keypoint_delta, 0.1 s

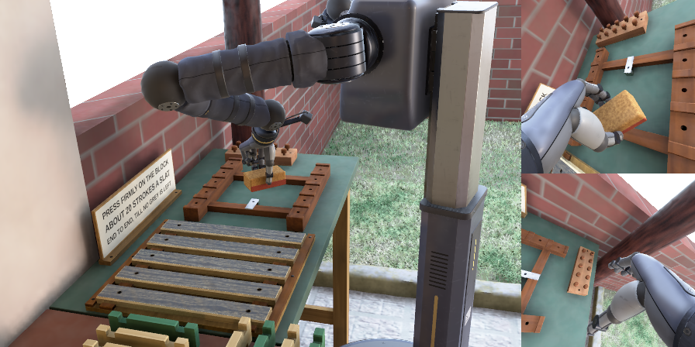R 111 407 1679, 0 100 0, -83 0 55, 96, tips 15 -12 123, 21 106 124, 4 106 125, -13 107 122, -28 104 102. L -24 596 1384, 0 100 0, 36 0 -93, 48, tips 16 -15 124, 24 -78 125, 7 -77 125, -10 -43 56, -22 -42 51. Base. Camera 691, -2 39 92, 100 5 0

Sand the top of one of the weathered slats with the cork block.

R500500500 L503500487487500512513500489t503456485i498523495m499522493r500501500l500500500 B500500500
